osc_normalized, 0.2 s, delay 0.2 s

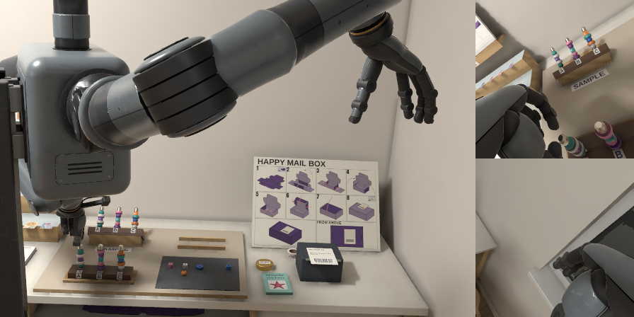R 497 -348 607, 0 0 -100, 100 0 0, 96, tips 17 -13 122, 29 106 123, 6 107 125, -18 107 121. L 95 361 117, 1 -1 -100, -11 -99 0, 6, tips 17 -30 107, 25 -62 109, 6 -44 74, -13 -40 66. Base. Camera -92 -1062 782, 40 87 -28, 91 -40 5

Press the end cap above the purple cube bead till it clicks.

[0.000, 0.000, 0.000, 0.000, 0.000, 0.000, -1.00, 0.000, 0.000, 0.000, 0.000, 0.000, 0.000, 0.000, 0.000, 0.000, 0.000, 0.000, 0.000, 0.004, 0.001, 0.000, 0.000, 0.000, 0.000, 0.83, 0.000, 0.000, 0.000, 0.000, 0.000, 0.000, 0.000, 0.000, 0.000, 0.000, 0.000, 0.000, 0.000, 0.000, 0.000]
